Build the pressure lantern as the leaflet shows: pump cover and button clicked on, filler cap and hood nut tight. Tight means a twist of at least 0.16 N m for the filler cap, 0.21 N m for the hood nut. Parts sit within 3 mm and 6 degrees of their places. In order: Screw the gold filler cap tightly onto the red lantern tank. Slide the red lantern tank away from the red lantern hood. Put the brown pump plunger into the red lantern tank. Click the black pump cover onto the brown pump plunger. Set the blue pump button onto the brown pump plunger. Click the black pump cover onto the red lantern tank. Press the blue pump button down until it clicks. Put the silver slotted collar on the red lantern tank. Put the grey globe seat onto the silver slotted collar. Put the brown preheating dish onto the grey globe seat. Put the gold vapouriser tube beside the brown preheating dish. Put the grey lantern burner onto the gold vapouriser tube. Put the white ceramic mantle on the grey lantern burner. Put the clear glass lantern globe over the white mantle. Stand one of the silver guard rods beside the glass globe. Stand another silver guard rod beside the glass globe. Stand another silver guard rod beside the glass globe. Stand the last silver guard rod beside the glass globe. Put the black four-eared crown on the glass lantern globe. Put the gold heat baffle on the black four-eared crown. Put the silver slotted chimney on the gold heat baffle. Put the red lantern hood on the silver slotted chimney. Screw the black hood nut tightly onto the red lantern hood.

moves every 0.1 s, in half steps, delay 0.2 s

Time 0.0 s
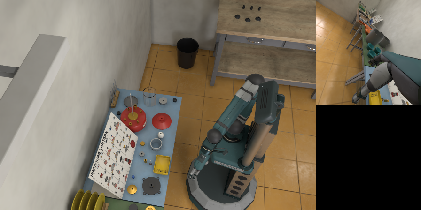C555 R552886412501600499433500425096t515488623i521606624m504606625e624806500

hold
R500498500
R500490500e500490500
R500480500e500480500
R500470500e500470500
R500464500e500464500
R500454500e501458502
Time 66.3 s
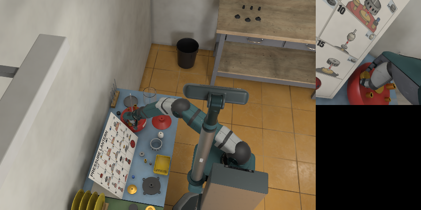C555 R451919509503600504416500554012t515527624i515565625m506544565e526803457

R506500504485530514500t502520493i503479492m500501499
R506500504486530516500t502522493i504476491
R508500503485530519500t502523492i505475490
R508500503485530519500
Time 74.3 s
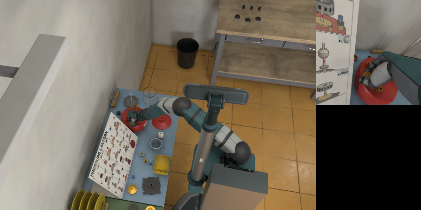C555 R452920509476596485448500586009t520529624i517561625m506545562e527802459

R506496504492524524500
R507496501493520521500
R505496502495514516500
R504496503496510511500t500525491i504480492
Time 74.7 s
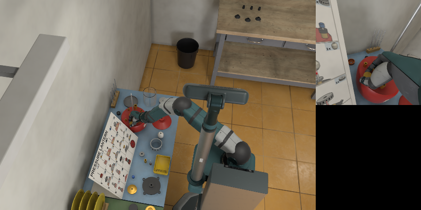C555 R452920509458589484465500594008t519529624i516560625m506545562e528802460

hold
Rt498516494i503487494
hold
Rt494496503i498507504m500499512
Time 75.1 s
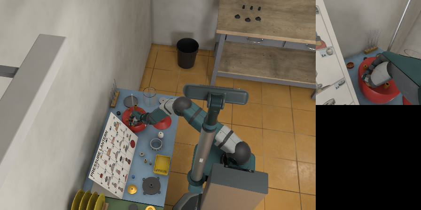C555 R452919509449585485472500596000t521540621i518550622m506545562e528802460

Rt495498503i499506504
Rt495499502i499504503
Rt495502501i500498501
Rt495504500i500495500
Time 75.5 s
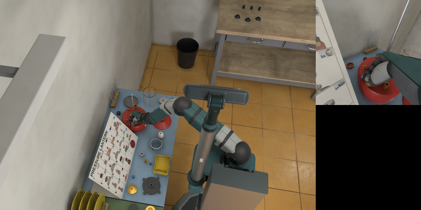C555 R452918509449585485472500596000t520539623i516554625m507543571e528802460

Rt496503499i501495499
Rt497514495i503485494m500500498
Rt498524490i504476489m500500497
hold
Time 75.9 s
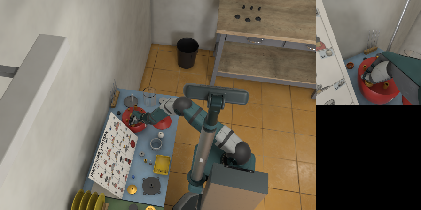C555 R452918509449585485472500596000t520540625i516552626m506544574e528802460

R504504498t497514494i501489495
R504502498t495494499i498509500m500499502
Rt495479500i498522500m500500503
Rt495478501i499522501
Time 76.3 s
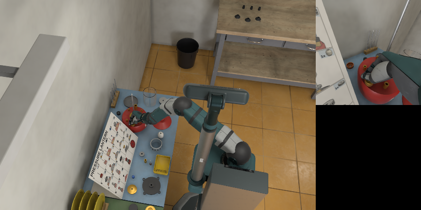C555 R452919509449585485472500596000t520542624i517550625m507544571e528802460

R505504497501498497500t494477500i499517500
R504502498504494494500t496486499
R500500500505488487500t499496500
R498498501506484481500t501502500
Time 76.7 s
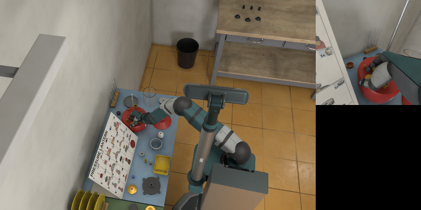C555 R453919509449585485472500596022t516521625i516572626m507544574e528802460

R499498498507480479500i500501500
R501498497509476478500
R499498498511474477500
R499498498512472479500
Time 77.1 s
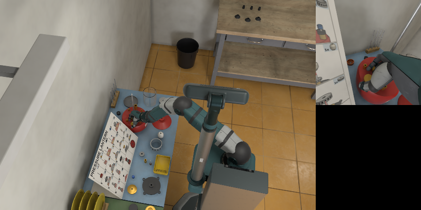C555 R453919509461591484462500593026t515518624i515574625m507544574e528801460

R499498498512472479500
R499498498513472480500
R501498497514470482500
R501498497514470484500
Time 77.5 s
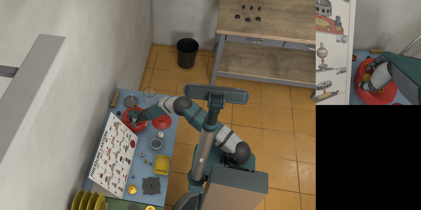C555 R454919509479597486445500584025t515519624i515574625m507544574e528801459

R500498496514470484500
R500500496515470486500
R500500496517470485500
R501500497518470487500
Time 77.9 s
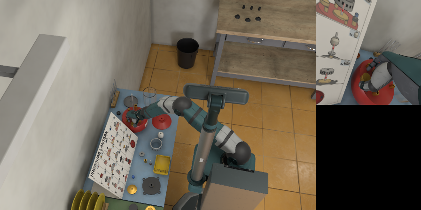C555 R454919509493600493429500571025t515519624i515574625m507544574e527801458

R501498497518470487500
R502500495517470489500
R502500495519470488500
R504500494520472490500
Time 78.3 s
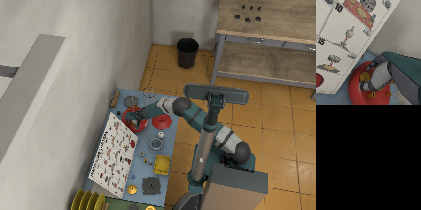C555 R455919508503600505416500554025t515519624i515574625m507544574e527801458

R503500496519474493500
R503500496517478494500
R503500496512484496500
R501500497507490496500
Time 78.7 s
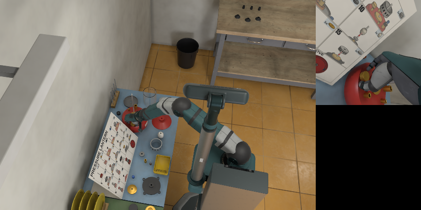C555 R455919508507598520407500536025t515519624i515574625m507544574e526800457

hold
hold
hold
Rt500504500i500496500
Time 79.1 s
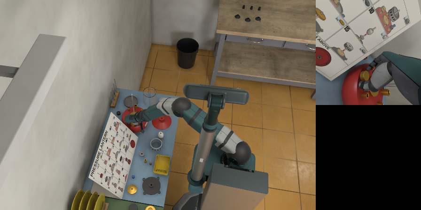C555 R456919508508596526404500527025t515519624i515574625m507544574e526800456

hold
Ri500496500
Rt500503500i500496500
Rt500503500i500496500
Rt500503500i500496500
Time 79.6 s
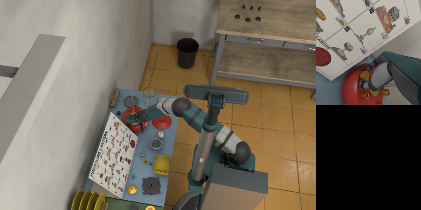C555 R456919508508596526404500528020t515522624i515571625m507544574e526800456

Rt500503500i500496500
Rt500503500i500496500
Rt500499500i499500500
Rt500508498i501491497m500500499
Rt501518495i503482494m500500497
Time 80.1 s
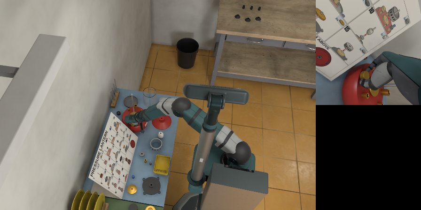C555 R456919508508596526404500528014t516526624i515566625m507544574e526800456

Rt502525492i504475491
Rm500500497
R502498499496504502500t502524492m500500497
R501498502493510504500m500500497
R502498504487518506500m500500497
R503498505483524506500m500500497
R503498505481528507500
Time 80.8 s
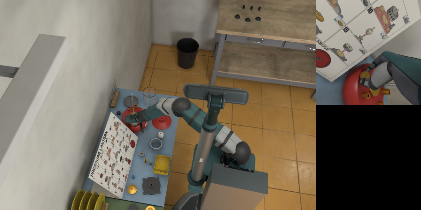C555 R456919508508597524405500531012t516528624i515565625m507544569e526800456

R504498507480530510500m500500497
R505498506481532512500
R505498506481532512500t505524492m500500497
R505498506482532513500
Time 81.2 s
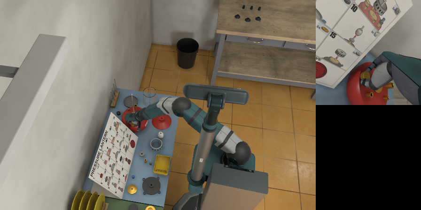C555 R455919508505599510412500547012t513527624i515565625m507544566e527800457

R508500507482532513500
R508500507483532515500
R510500506484532517500
R509500505484532517500
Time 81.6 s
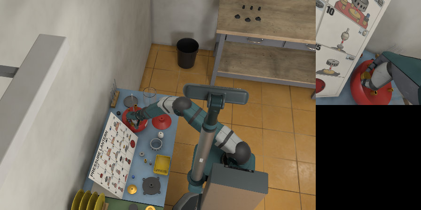C555 R455919508497600497424500565012t512528624i515564625m507544563e527800458

R509500505485532519500
R511502504486532520500t509524492m500501499
R511502504486530520500
R511502504486530522500
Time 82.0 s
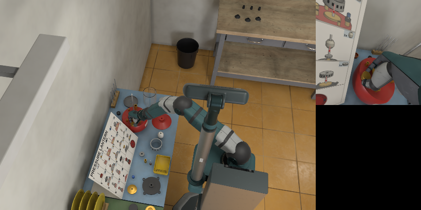C555 R456919508483598488441500580012t510528623i515565625m507544563e528800459

R510502502488528521500t511523492
R512502501490526521500
R513502503493520517500
R513502503495514512500
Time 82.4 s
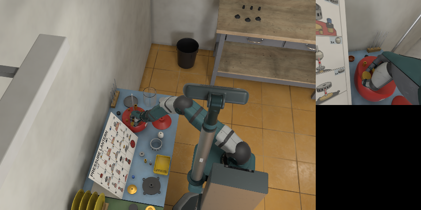C555 R456919508466593485458500591012t513528623i515565625m507545562e529800459

R511502504496508506500
Rt501521493
hold
Rt496520493i504478491
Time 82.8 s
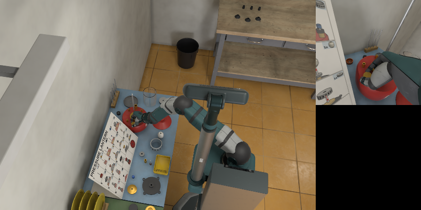C555 R456919508456589485467500594010t519530623i515563625m507545562e529800460

hold
hold
R507504496500500500500t495506499i503483493
hold
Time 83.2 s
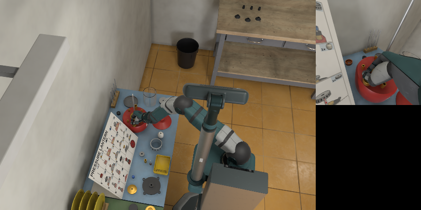C555 R456919509455588485468500595000t523547618i517555623m507545562e529800460

Rt495507498i503482492
R506504495t495508497i504480492
Ri503480491
Rt495508496i502479490
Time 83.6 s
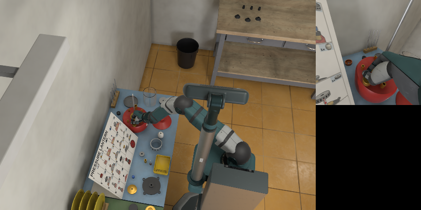C555 R456918509455588485468499595000t523548619i518554623m507545562e529800460

Rt492474505i498519501m499498512
R506504495t492471505i498521501
Rt492470506
R507504496t491473504i500509501m500500502
